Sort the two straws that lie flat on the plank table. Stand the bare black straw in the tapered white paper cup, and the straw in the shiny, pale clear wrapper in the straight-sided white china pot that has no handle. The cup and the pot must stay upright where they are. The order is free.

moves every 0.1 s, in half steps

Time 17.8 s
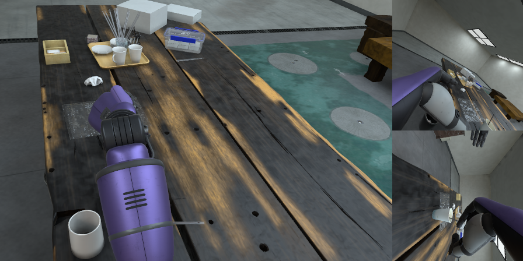C536 R466658461537563569419486557010t529556696i530609698m511576629r483571615l463568604e497668292 L330626437586531542542505409168t526518716i537318718m507317719r478316713l451319680e193677406

R576530420472526532500
R574536424470528534500
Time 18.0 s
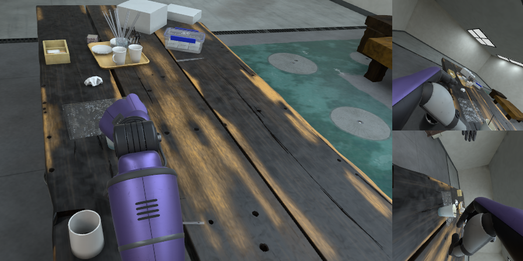C536 R475663449533575558428481567010t529556696i530609698m511576629r483571615l463568604e500668286 L330626437586531542542505410168t526518716i537318718m507317719r478316713l451319680e193677406

R576536426470530534500
R576538428468530534500
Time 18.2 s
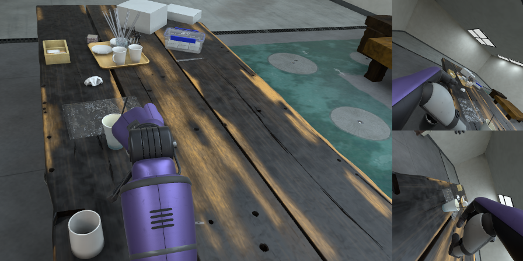C536 R482668441528584547438479576010t529556696i530609698m511576629r483571615l463568604e503668281 L330626437585531542542505410168t526518716i537318718m507317719r478316713l451319680e193677406

R576540428468528534500
R576540428470528534500
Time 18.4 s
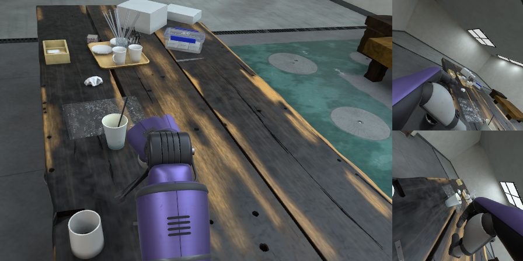C536 R490673433520591536449479583010t529556696i530609698m511576629r483571615l463568604e505668277 L330626437585531542542505410168t526518716i537318718m507317719r478316713l451319680e193677406

R578540426470530534500
R578538426472530532500e512492480
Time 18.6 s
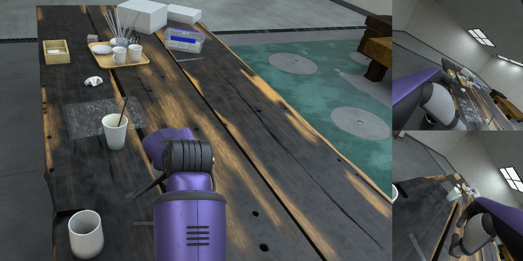C536 R497677424511596525461481590010t529556696i530609698m511576629r483571615l463568604e507668272 L330626437585531542542505410168t526518716i537318718m507317719r478316713l451319680e193677406

R578542426472528532500e510490482
R578544424472528534500
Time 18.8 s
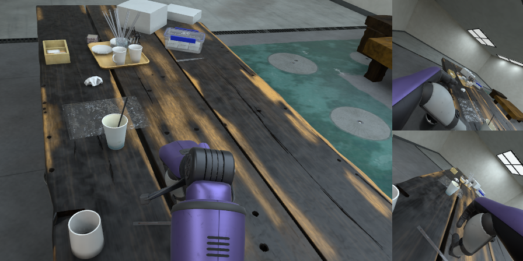C536 R504682416501599515472486595010t529556696i530609698m511576629r483571615l463568604e509667267 L330626437585531542543505410168t526518716i537318718m507317719r478316713l451319680e193677406

R578542424472528534500
R568536434474524528500
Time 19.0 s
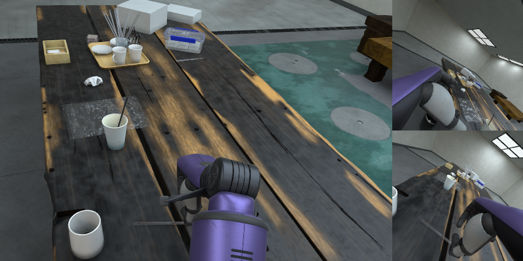C536 R512687407489599507483491598010t529556696i530609698m511576629r483571615l463568604e511667263 L330626437585531542543505410168t526518716i537318718m507317719r478316713l451319680e193677406

R552530450480518520500
R530516470486510510500
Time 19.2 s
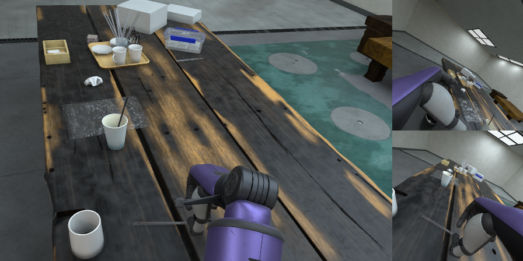C536 R516690403482598502489496599010t529556696i530609698m511576629r483571615l463568604e511667261 L330626437585531542543505410168t526518716i537318718m507317719r478316713l451319680e193677406

hold
R500498498
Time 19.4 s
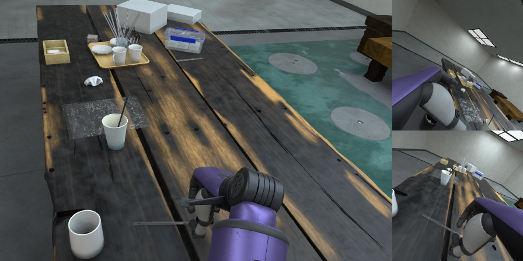C536 R516690402480598501489497599010t529556696i530609698m511576629r483571615l463568604e512667260 L330626437585531542543505410168t526518716i537318718m507317719r478316713l451319680e193677406

hold
hold
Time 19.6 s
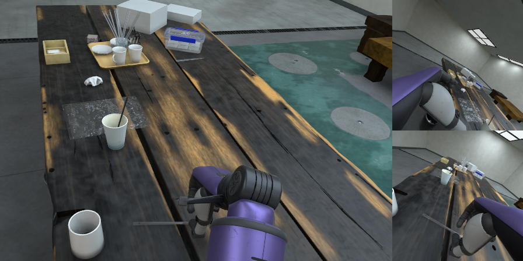C536 R517690402482598500489498599010t529556696i530609698m511576629r483571615l463568604e512667261 L330626437585531542543505410168t526518716i537318718m507317719r478316713l451319680e193677406

hold
hold
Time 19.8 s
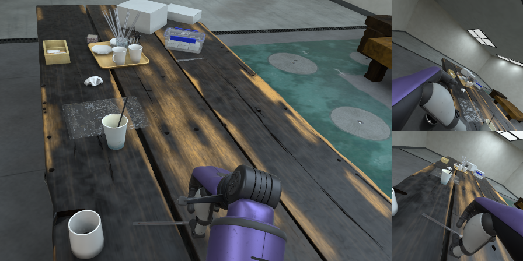C536 R517690402482598500489498599010t529556696i530609698m511576629r483571615l463568604e512667261 L330626437585531542543505410168t526518716i537318718m507317719r478316713l451319680e193677406

R500496498
hold
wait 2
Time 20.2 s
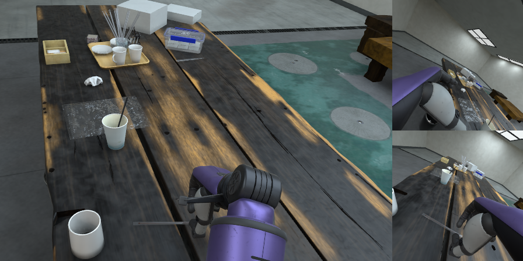C536 R517690402482598500489498599010t529556696i530609698m511576629r483571615l463568604e512666261 L330626437585531542543505410168t526518716i537318718m507317719r478316713l451319680e193677406

R500510504500502500500
R502524510
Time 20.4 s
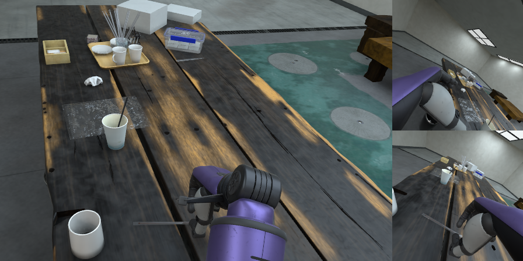C536 R517690402482598500490498599010t529556696i530609698m511576629r483571615l463568604e511667261 L330626437585531542543505410168t526518716i537318718m507317719r478316713l451319680e193677406

R500534516m499500501
R502534518502502500500
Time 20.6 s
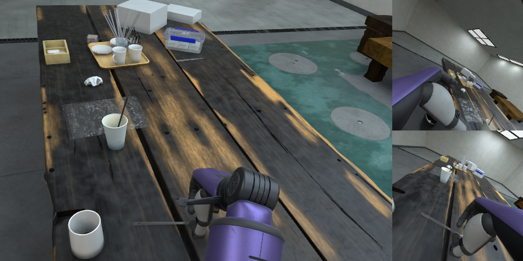C536 R517694404482598500490498599010t529556696i530609698m511576629r483571615l463568604e511668263 L330626437585531542543505410168t526518716i537318718m507317719r478316713l451319680e193677406

R500528516
R500522512i501500500
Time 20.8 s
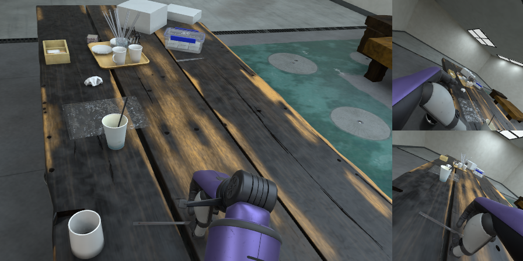C536 R517698406481598500491498600010t529556696i530609698m511576630r483571615l463568604e510669264 L330626437585531542543505410168t526518716i537318718m507317719r478316713l451319680e193677406

R500518506
R500514500m499500500
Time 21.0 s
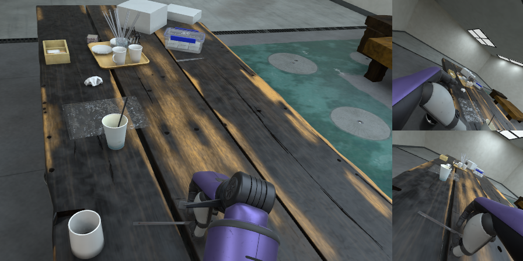C536 R517700407482598500491498600010t529556696i531609698m510576630r483571615l463568604e509670264 L330626437585531542543505410168t526518716i537318718m507317719r478316713l451319680e194677406

R500508496
R500504498
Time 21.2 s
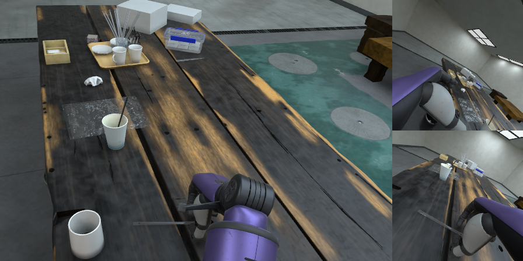C536 R517701407482598501491498600010t529556696i531609698m510576630r483571615l463568604e509671264 L330626437585531542543505410168t526518716i537318718m507317719r478316713l451319680e193677406

R498500498
hold
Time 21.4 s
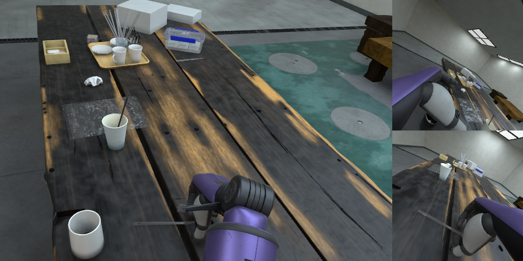C536 R517702407482598501491497600010t529556696i531609698m510576630r483571615l463568604e509671263 L330626437585531542543505410168t526518716i537318718m507317719r478316713l451319680e193677406

hold
Rt501499500
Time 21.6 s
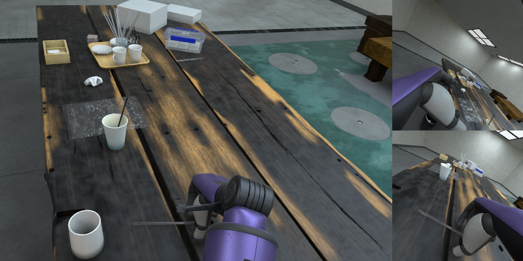C536 R517702407482598501491497600010t529556696i531609698m510576630r483571615l463568604e509671263 L330626437585531542543505410168t526518716i537318718m507317719r478316713l451319680e193677406

hold
R500500498
R500502498
Rt500499500
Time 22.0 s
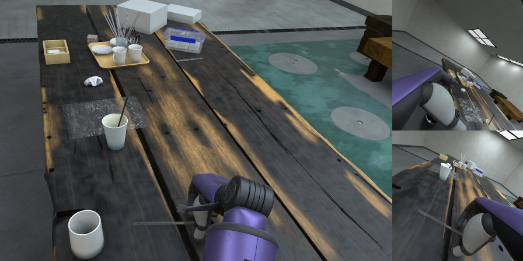C536 R517702407482598501491497600010t530556695i531609698m510576630r483571615l463568604e509671263 L330626437585531542543505410168t526518716i537318718m507317719r478316713l451319680e193677406

Ri499500500
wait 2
Rt499504500i500495500
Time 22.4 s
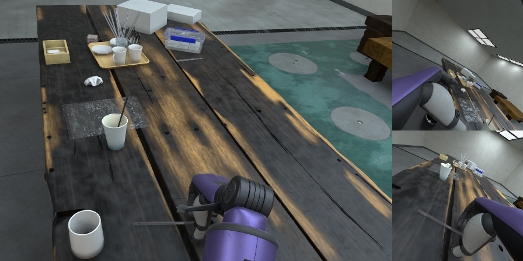C536 R517702407482598501491497600011t530555695i531609698m510576630r483571615l463568604e509671263 L330626437585531542543505410168t526518716i537318718m507317719r478316713l451319680e193677406

hold
hold
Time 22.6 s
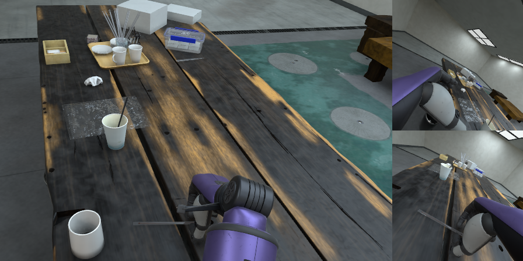C536 R517702407482598501491497600006t529558695i531606698m510576629r483571615l463568604e509671263 L330626437585531542543505410168t526518716i537318718m507317719r478316713l451319680e193677406

Rt500503500i500495500m501501501
hold
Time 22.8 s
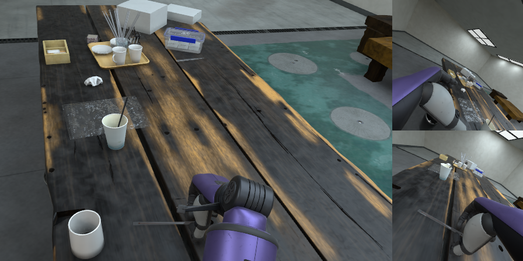C536 R517702407482598501491497600004t529560695i531605698m510576629r483571615l463568604e509671263 L330626437585531542543505410168t526518716i537318718m507317719r478316713l451319680e193677406

Ri500495500
Rt500502500i500495500
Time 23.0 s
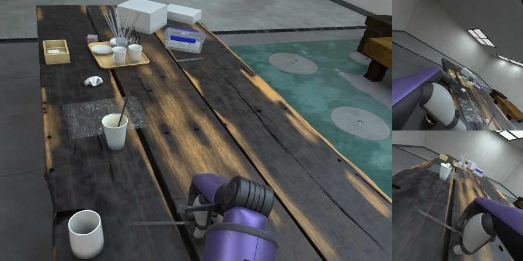C536 R517702407482598501491497600002t529561695i531602698m511576630r483571615l463568604e509671263 L330626437585531542543505410168t526518716i537318718m507317719r478316713l451319680e193677406

Rt500503500
Ri500496500
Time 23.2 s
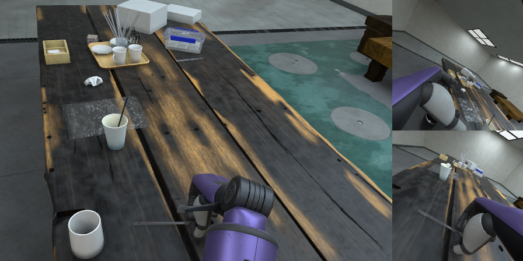C536 R517702407482598501491497600000t529562695i531599698m511576630r483571615l463568604e509671263 L330626437585531542543505410168t526518716i537318718m507317719r478316713l451319680e193677406

Rt500503500i500496500
Rt500503500i500496500
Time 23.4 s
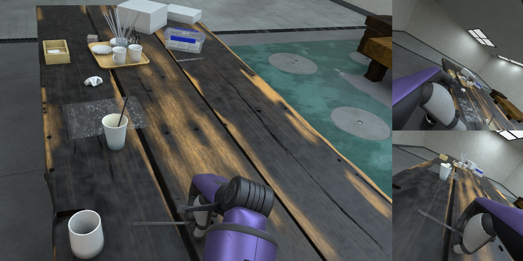C536 R517702407482598501491497600000t529564695i531598698m511576630r483571615l463568604e509671263 L330626437585531542543505410168t526518716i537318718m507317719r478316713l451319680e193677406

Rt500504500i500496500
Rt500504500i500496500
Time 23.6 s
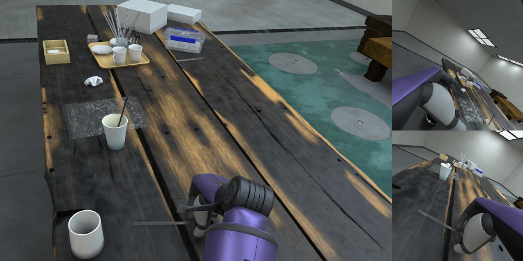C536 R517702407482598501491497600000t529566695i532596698m511576630r483571615l463568604e509671263 L330626437585531542543505410168t526518716i537318718m507317719r478316713l451319680e193677406

Rt500504500i500496500
Rt500504500
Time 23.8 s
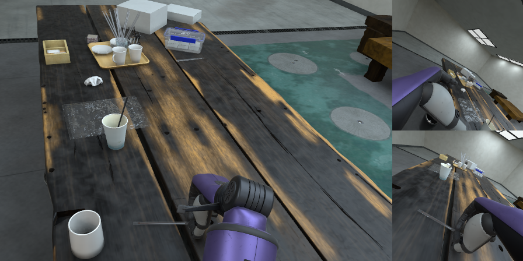C536 R517702407482598501491497600000t529568695i532594698m511576630r483571615l463568604e509671263 L330626437585531542543505410168t526518716i537318718m507317719r478316713l451319680e193677406

Rt500500499i500499500
Rt501502498i501497498m500500497r500500497l500501498
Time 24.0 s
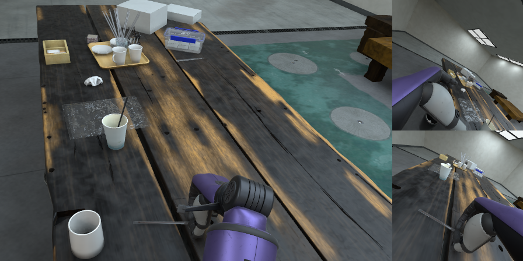C536 R517702407482598501491497600000t529569696i532594698m511576630r483571615l463568604e509671263 L330626437585531542543505410168t526518716i537318718m507317719r478316713l451319680e193677406

Rm500500495r500500495l501501496
R498496498t500503499i500496498m500499494r500500495l501501496
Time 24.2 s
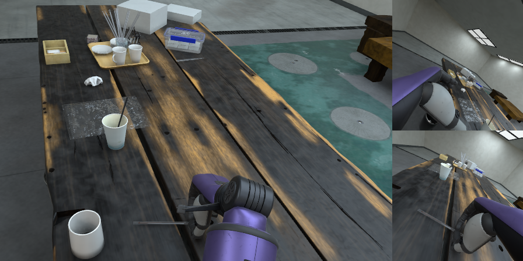C536 R517702407482598501491497600000t530568695i532594697m511576627r483571613l463569602e509671263 L330626437585531542543505410168t526518716i537318718m507317719r478316713l451319680e193677406

R498488498i500497499m500500495r500501496l501501496
R498478498m500500496r500501497
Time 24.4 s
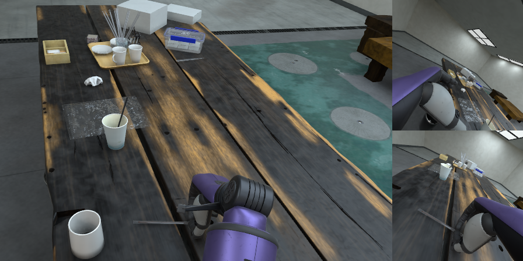C536 R517701407482598501491497600000t529568695i532594698m511576623r483571610l463570599e509671263 L330626437585531542543505410168t526518716i537318718m507317719r478316713l451319680e193677406

R500468498m500501497r500501497l500500497
R500460498m500501496r499501496l500501497
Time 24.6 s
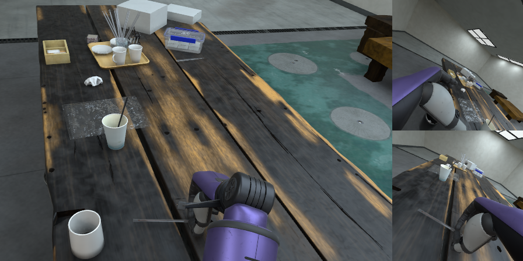C536 R517698407482598501491497600000t529568695i532594698m511576621r483571608l463570598e510670264 L330626437585531542543505410168t526518716i537318718m507317719r478316713l451319680e193677406

R500454498m500500495r499501496l500501496e496476530
R498460498m500500495r500501496l500501496
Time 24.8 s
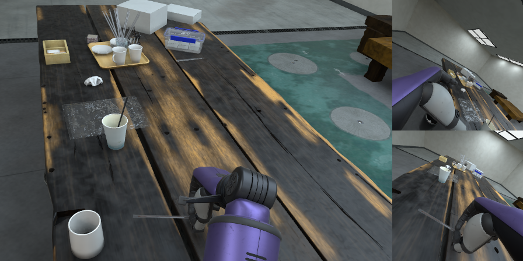C536 R517694407482598501491497600000t529568695i532594698m512577618r482572605l462571595e510668265 L330626437585531542543505410168t526518716i537318718m507317719r478316713l451319680e193677406

R500476498r500502497
Rt501503499m500501498r500502498
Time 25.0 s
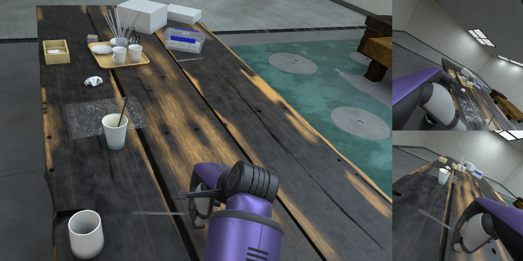C536 R517691407482598501491497600000t529568695i532594698m512577616r483573603l462571593e510666265 L330626437585531542543505410168t526518716i537318718m507317719r478316713l451319680e193677406

hold
hold
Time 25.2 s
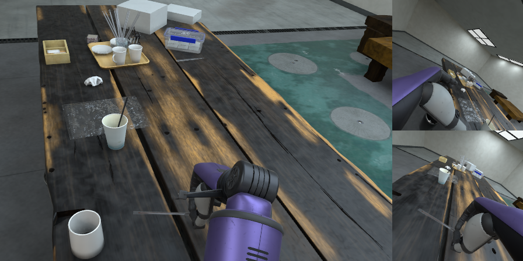C536 R517691407482598501491498600000t529568695i532594698m512578615r483574602l462571593e510666265 L330626437585531542543505410168t526518716i537318718m507317719r478316713l451319680e193677406

Rr500500499
R496492496502500498500m500500499l501501499
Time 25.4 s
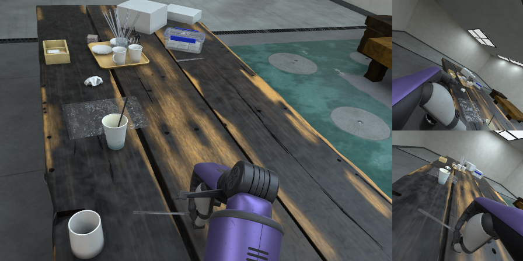C536 R517691407482598501491497600000t529568695i532594698m512578615r483574602l462571593e510666265 L330626437585531542543505410168t526518716i537318718m507317719r478316713l451319680e193677406

R484474494506494492500
R470448492510488484500
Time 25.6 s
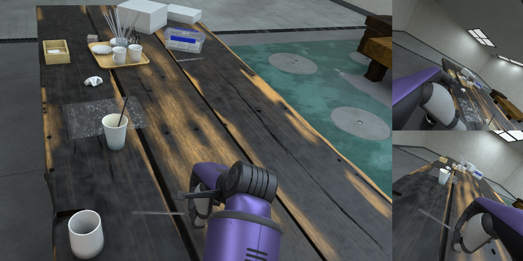C536 R517691407483599502490497599000t529568695i532594698m512578614r483573602l462572592e511666264 L330626437585531542543505410168t526518716i537318718m507317719r478316713l451319680e193677406

R450418490514480476500l501500500
R438400486518476470500m499500501r499500501l501499501
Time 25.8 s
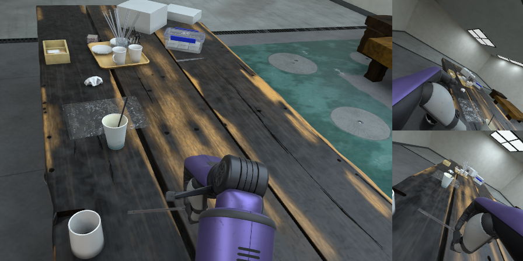C536 R514684407490599506485493599000t529568695i532594698m512578614r483574602l462572592e512665263 L330626437585531542543505410168t526518716i537318718m507317719r478316713l451319680e193677406

R436396484518474466500m499499502l501499502
R436398484518474468500m500499503r500499502l501499503
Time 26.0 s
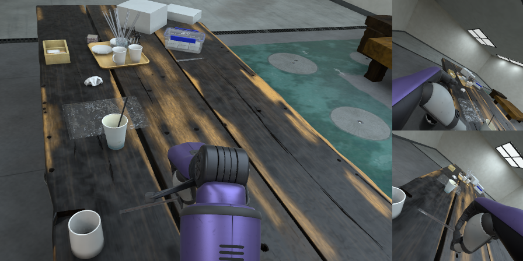C536 R506670406506599514472488595000t529568695i532594698m511577615r482573603l462571593e513662261 L330626437585531542542505410168t526518716i537318718m507317719r478316713l451319680e193677406

R434402486518472470500m500499504r500499503
R432406484518470470500l501499502
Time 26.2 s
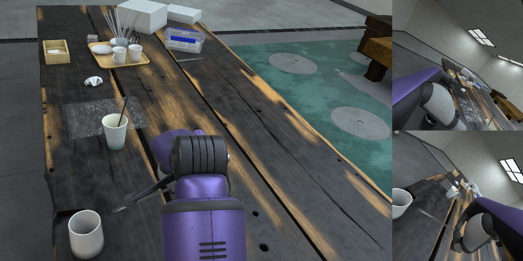C536 R501662405514597521464486592000t529568695i532594698m511577616r483573604l463571594e514660260 L330626437585531542543505410168t526518716i537318718m507317719r478316713l451319680e193677406

R430414482518470470500m500500503e500478516
R426422482518472470500r500500501l500500501
